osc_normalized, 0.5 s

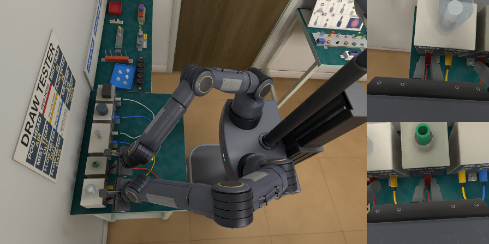R 649 107 53, 51 0 -86, 1 -100 1, 11. L 651 228 54, 52 0 -85, 0 -100 0, 11. Base. Camera 497 371 986, -14 -45 -88, -99 5 13

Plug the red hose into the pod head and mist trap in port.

[0.024, -0.001, -0.002, 0.000, 0.000, 0.000, 1.00, 0.023, 0.003, -0.001, 0.000, 0.000, 0.000, 1.00, 0.000, 0.000, 0.000]
